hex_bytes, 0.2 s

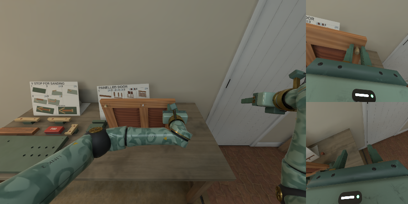R 442 265 362, 16 62 77, 98 0 -21, 62. L 103 355 445, 1 11 99, 100 0 -1, 21. Base. Head 0 36. Camera 646, 0 59 81, 100 0 0

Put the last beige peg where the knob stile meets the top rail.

80080080080080080070A7E880476B7FE848800CE3800800800800800
